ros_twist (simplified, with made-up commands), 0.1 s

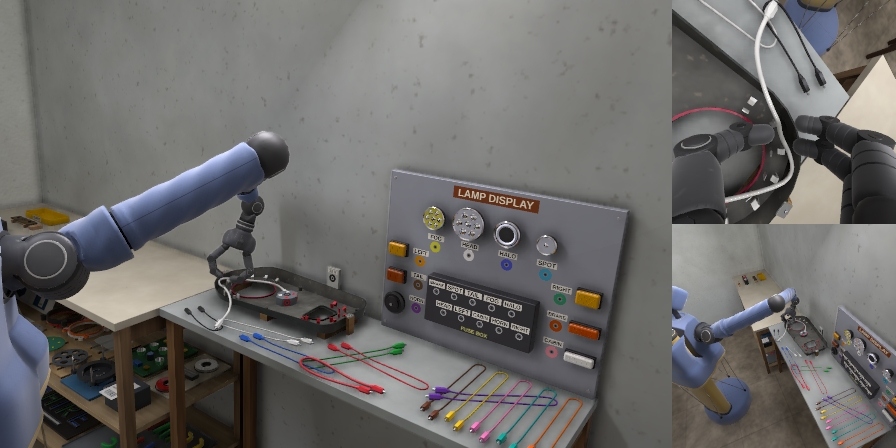R 633 -620 85, -15 35 -92, 16 93 33, 22, tips 0 -23 159, 15 22 160, -15 22 160. Base. Camera -1272 -597 832, 94 -19 -28, -19 -98 4

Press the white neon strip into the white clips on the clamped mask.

twist: {linear: {x: 0.061, y: -0.045, z: -0.009}, angular: {x: -0.27, y: -0.23, z: -1.30}}
gripper: {position: 0.021}
thumb: {thumb_x: 0.000, thumb_y: 0.000, thumb_z: 0.000}
index: {index_x: 0.000, index_y: 0.000, index_z: 0.000}
middle: {middle_x: 0.000, middle_y: 0.000, middle_z: 0.000}
cmd_vel: {linear: {x: 0.000, y: 0.000}, angular: {z: 0.00}}
